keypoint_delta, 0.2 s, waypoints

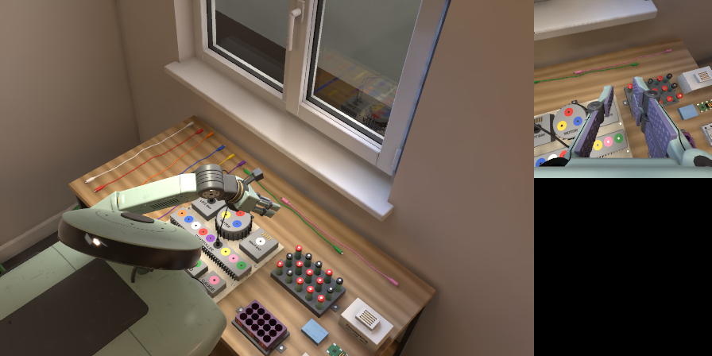R 51 1090 957, 62 71 33, 48 -1 -88, 28. Base. Camera 2170, 3 71 70, 100 -4 0

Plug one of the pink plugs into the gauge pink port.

R530496492477508508487508515 B500500500
